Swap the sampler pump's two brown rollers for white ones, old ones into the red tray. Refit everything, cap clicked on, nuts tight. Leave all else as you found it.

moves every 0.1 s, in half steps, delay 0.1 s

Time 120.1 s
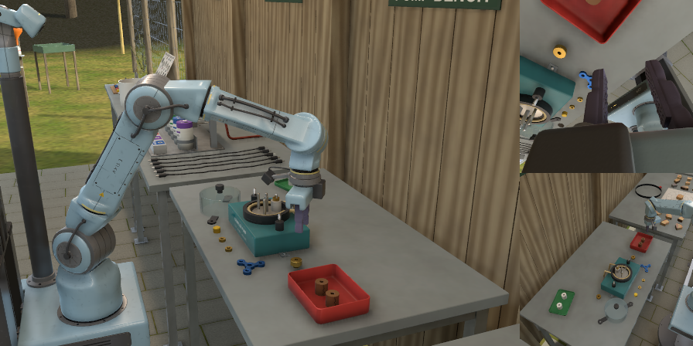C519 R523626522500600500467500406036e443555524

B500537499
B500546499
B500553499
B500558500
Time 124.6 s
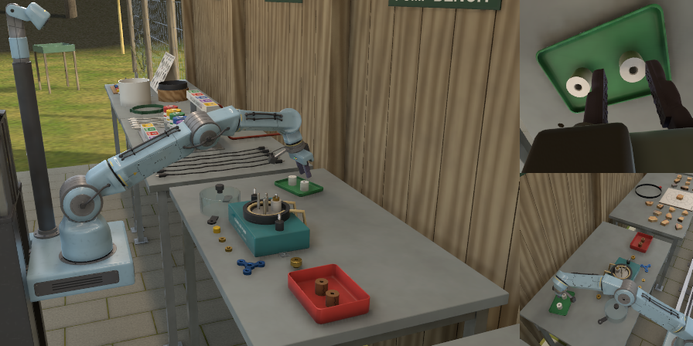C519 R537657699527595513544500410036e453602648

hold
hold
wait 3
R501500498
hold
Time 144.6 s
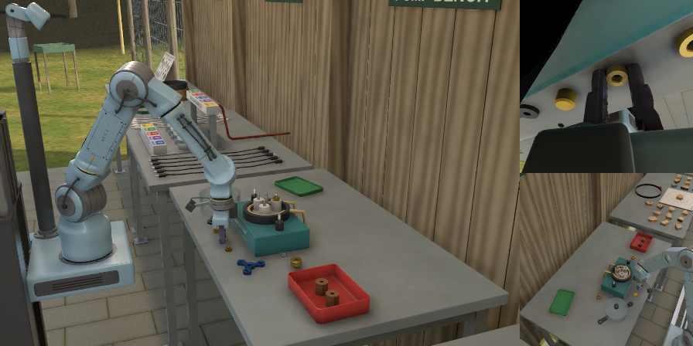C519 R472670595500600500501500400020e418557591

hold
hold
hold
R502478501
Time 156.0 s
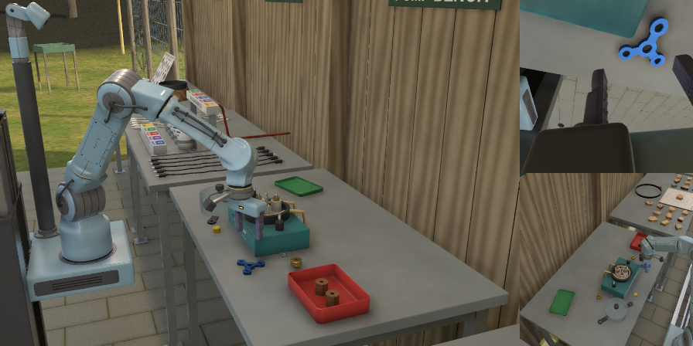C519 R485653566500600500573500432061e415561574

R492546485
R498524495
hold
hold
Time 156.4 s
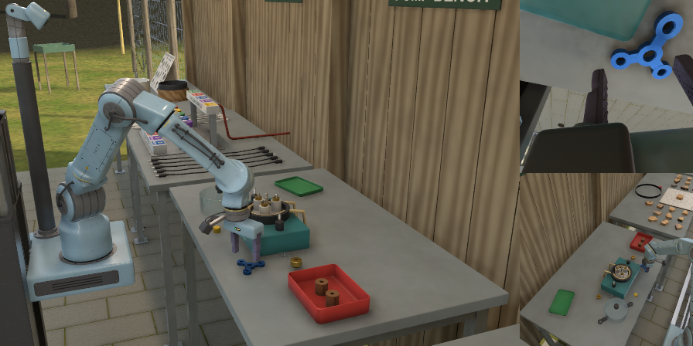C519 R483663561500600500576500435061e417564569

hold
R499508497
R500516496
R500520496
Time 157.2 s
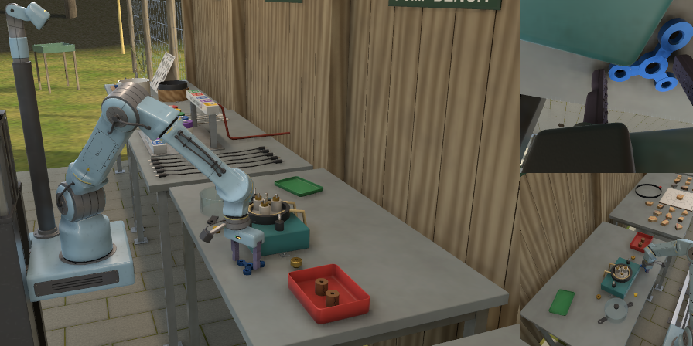C519 R483669561500600500576500435061e419567568

R504502496
hold
hold
hold
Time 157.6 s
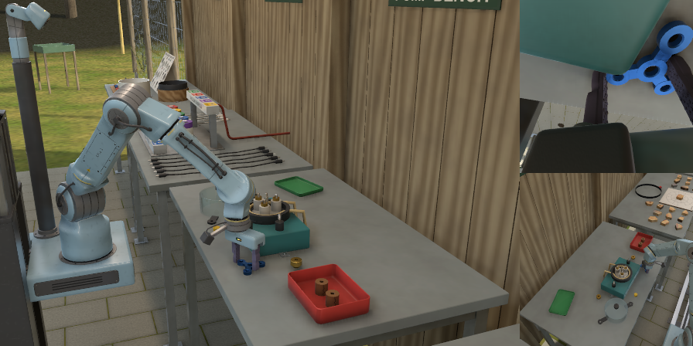C519 R484669560500600500576500435055e420567567

R500500500500500500490
hold
hold
hold
hold
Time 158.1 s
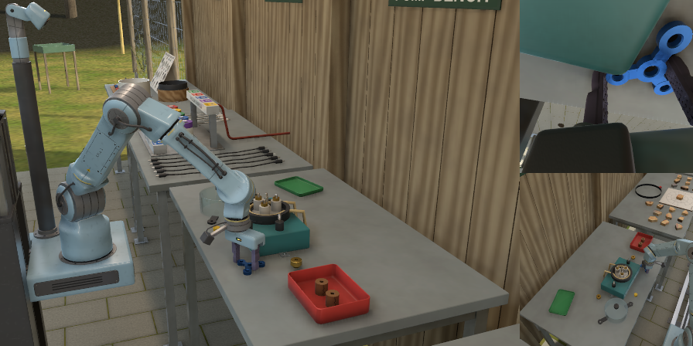C519 R484669560500600500576500435053e420567567

hold
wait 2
R501480503
R502456505
R504432515
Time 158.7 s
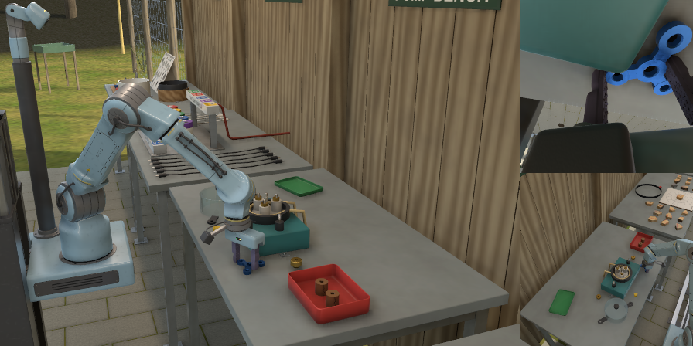C519 R484668560500600500576500435053e419567568

R506418528
R510416547
R512424560
R516434571
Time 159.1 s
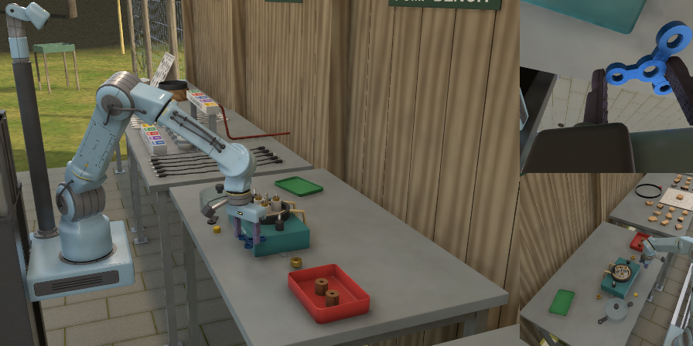C519 R485652566500600500576500435053e414560575

R517442578
R520452586
R521458589e509494531
R522468589
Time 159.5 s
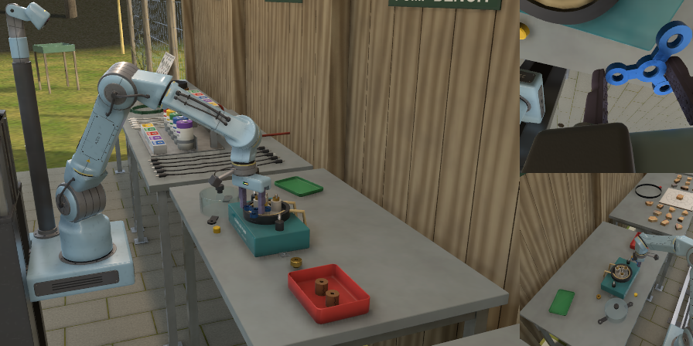C519 R489638583500600500576500435053e413556584

R520476590
R520488586
R517498573
R512512548
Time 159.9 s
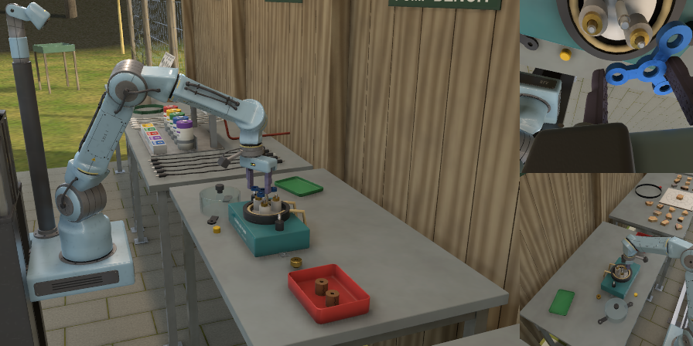C519 R494633603500600500576500435053e417556591

R505518525
R501514507
R501504503
hold
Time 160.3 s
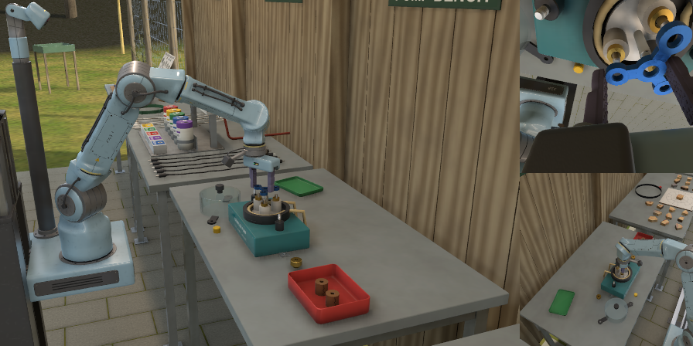C519 R495636610500600500576500435053e420557593

hold
R500514500
R501528498
R501530498
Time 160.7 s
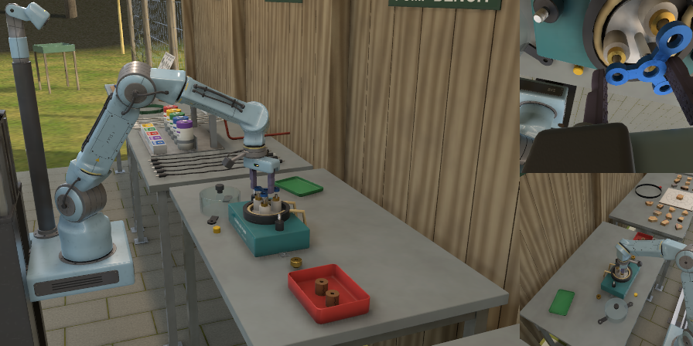C519 R495638610500600500576500435053e420557593

R500524500
R499514502
hold
hold
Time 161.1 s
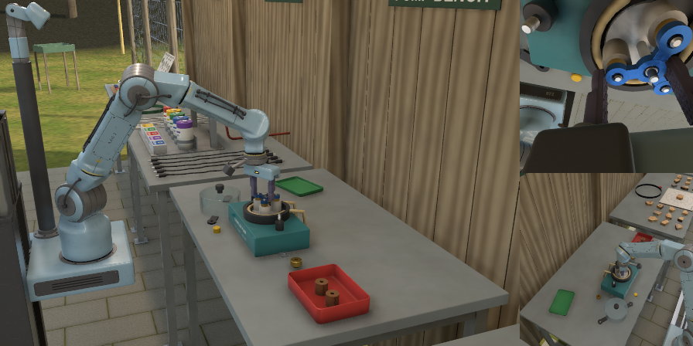C519 R495642610500600500576500435053e422559593

hold
R500500500500498500510
R500500500500498500507
R500500500500500500500
hold
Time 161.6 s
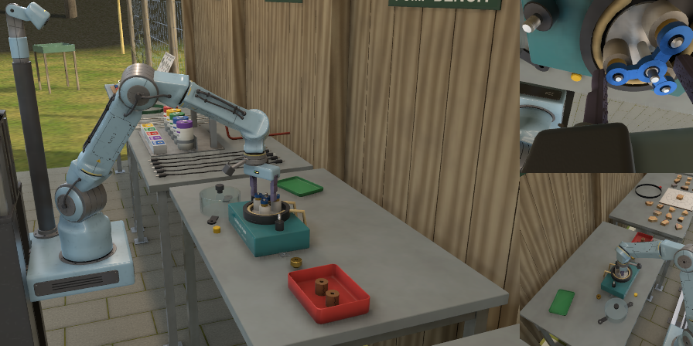C519 R495642610500600500576500435063e422559593

hold
R497500501
R496496503
R495478502
R493462501500504500469
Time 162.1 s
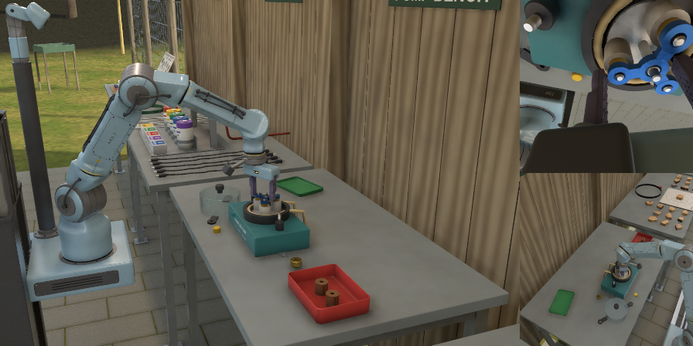C519 R495642610500600500576500435060e421558593

R479464501500510500500
R463480502500518500500
R443508503500530500500
R427534504500538500500
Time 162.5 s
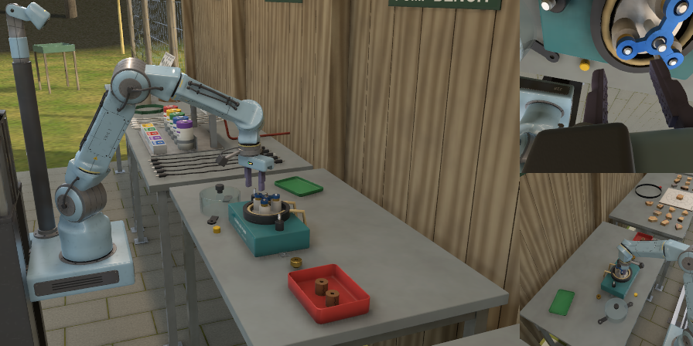C519 R490635611500600500571500429033e415554595

R420556503500542500500
R422570504500540500500
R433578504500534500500
R443578503500530500500e504502500
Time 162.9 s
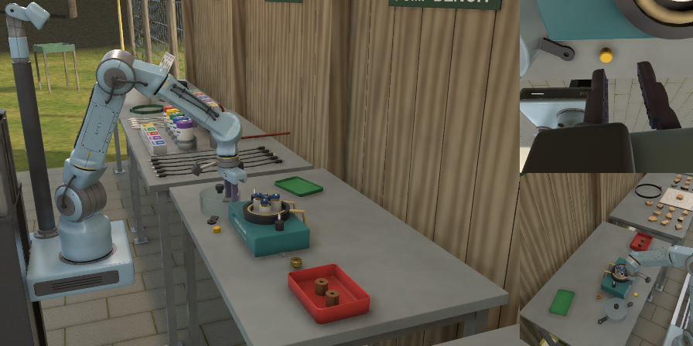C519 R474646611500600500547500412029e407550598

R463564502500520500500e516508495
R480548499499510502500
R493526501
R497508501500500500500
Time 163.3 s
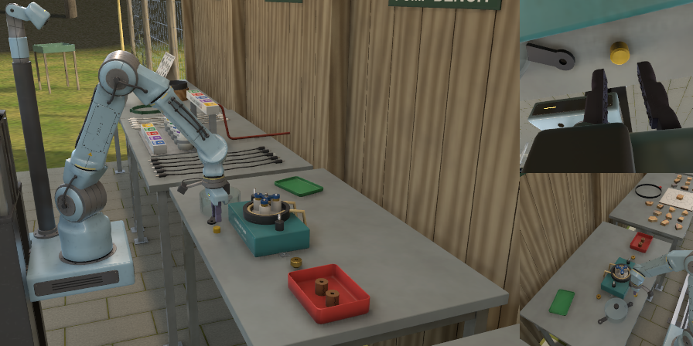C519 R465660612500600500533500406029e409551598

hold
hold
R504506497
R504516496
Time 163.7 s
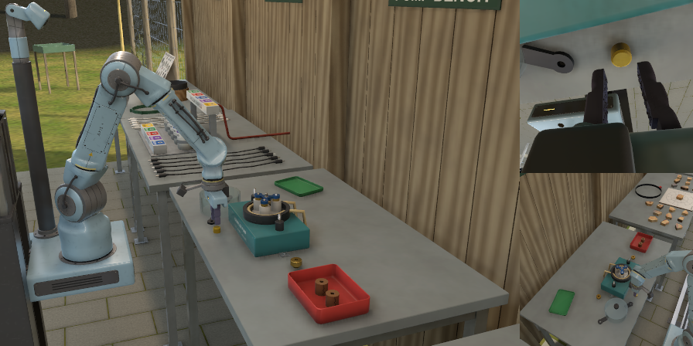C519 R465661612500600500533500405029e410551598

R504522496
R501524498
R500526500
R500524500500500500494
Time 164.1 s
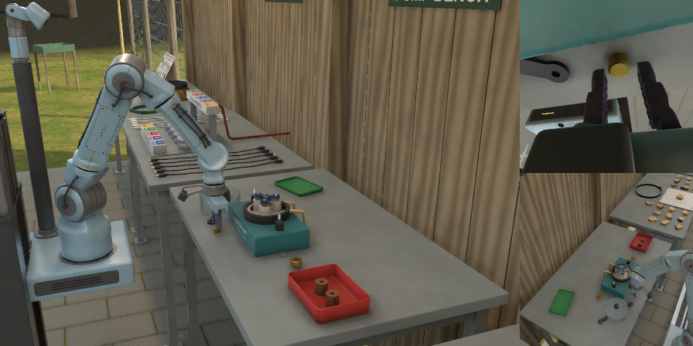C519 R466666611500600500533500405029e413553597

R501514498
R501504494
hold
hold
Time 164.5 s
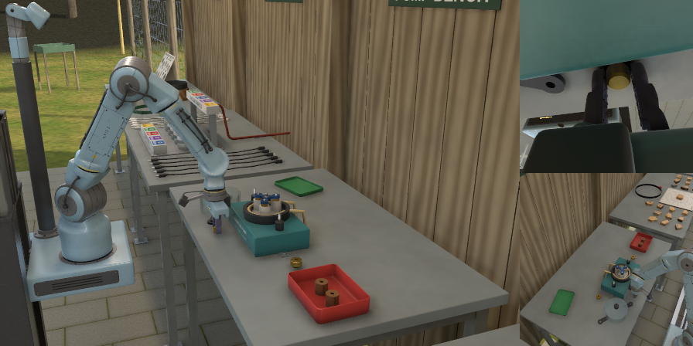C519 R466669611500600500533500406023e416554597

hold
R500500500500500500490
hold
hold
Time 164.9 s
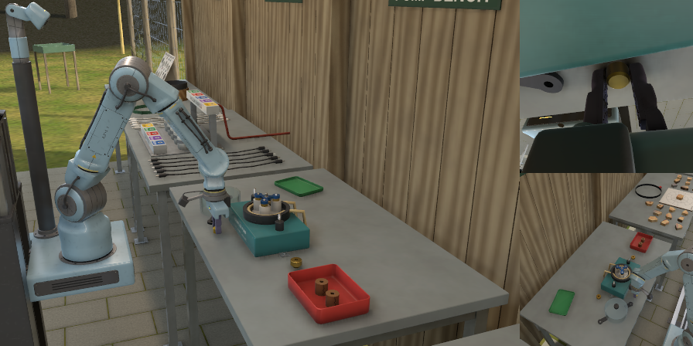C519 R466669611500600500533500405022e415554596

hold
hold
hold
R502480501
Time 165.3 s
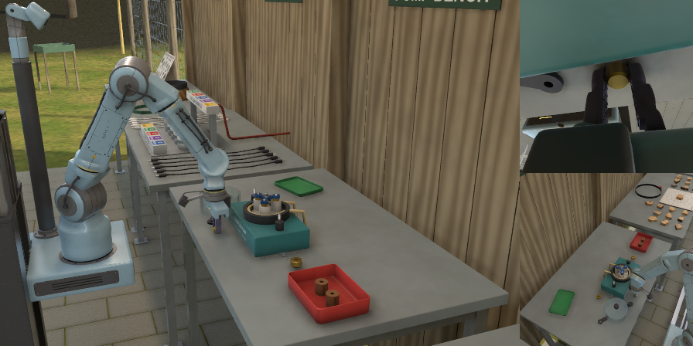C519 R466669611500600500533500405021e415554596

R504458500
R514434498
R531422496
R545420496
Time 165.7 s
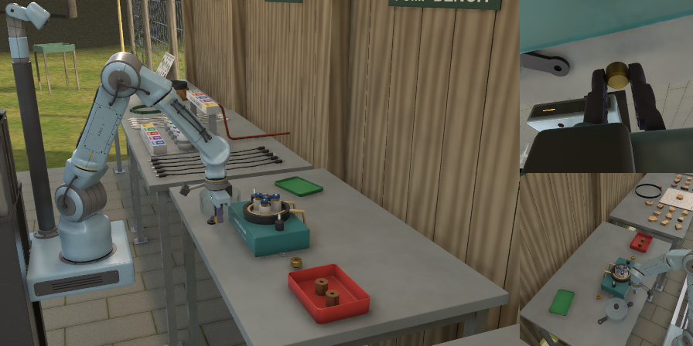C519 R468658610500600500533500405021e410551597

R559422494
R567432491
R574438490
R579448490
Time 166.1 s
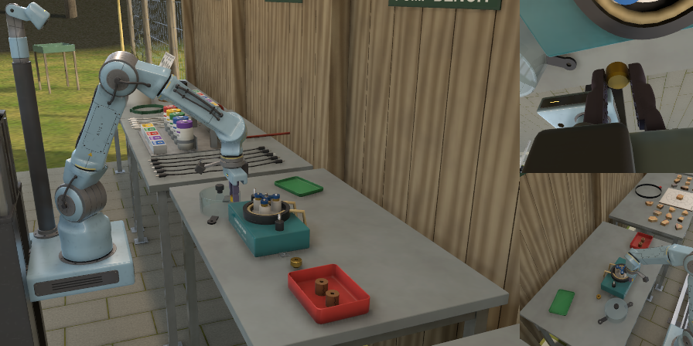C519 R481642609500600500533500405021e409551598

R583454490
R579468490e554534487
R564486492
R541504494
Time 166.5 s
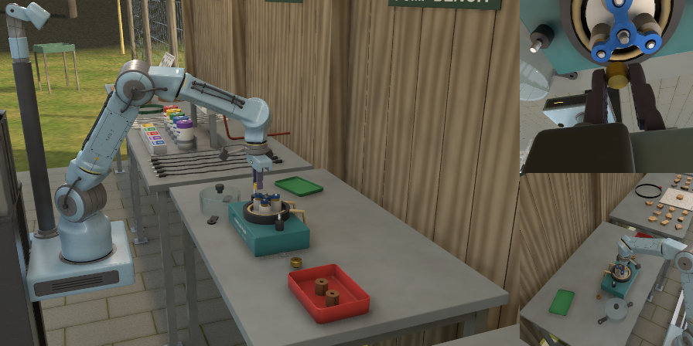C519 R498633606500600500533500405021e419556596

R521514499
R507512499
hold
hold
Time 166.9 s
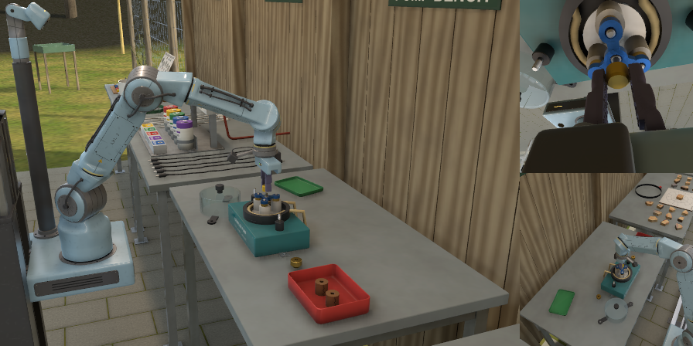C519 R502635606500600500533500405021e424560595

hold
R502502501
R502504501
R502510501
R500516500
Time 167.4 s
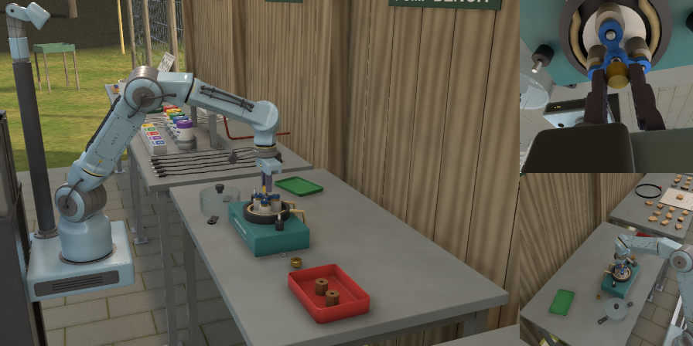C519 R503636606500600500532500405021e425560595

R500518500
R500516500
R500516500
R500506500
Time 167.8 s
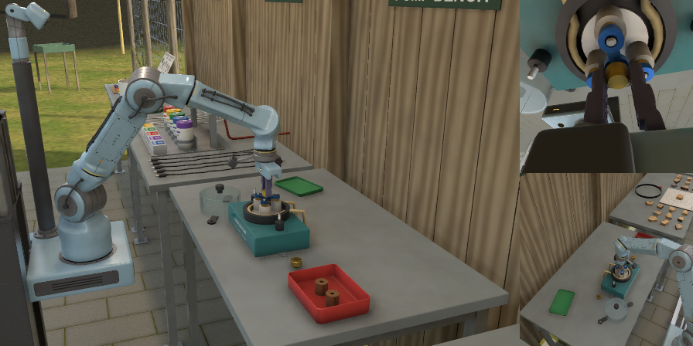C519 R502639606500600500532500405021e426561594

hold
hold
R500502500500500500510
R500498500500500500507
R498492504
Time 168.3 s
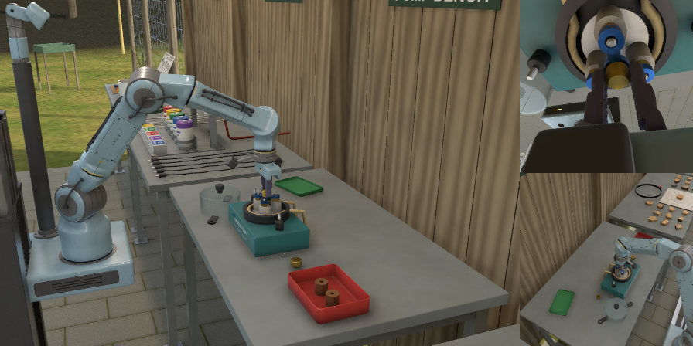C519 R502639606500600500533500405025e426561594

R496482504
R496478503
R501480498
R506488483
